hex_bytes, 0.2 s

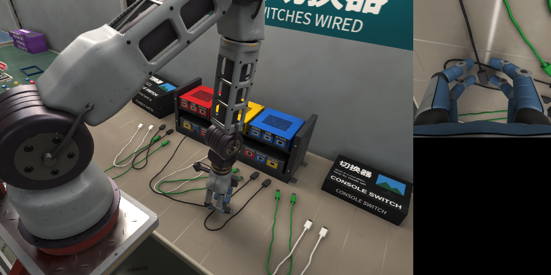R 52 651 532, 0 100 0, 44 0 90, 27, tips 19 -21 146, 18 21 146, -18 21 146, -18 -21 146. Base. Camera 1481, 1 59 80, 100 -2 0

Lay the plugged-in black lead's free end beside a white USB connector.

80381086E8017FF85EC7A800800800800800800800800800800800800800800800
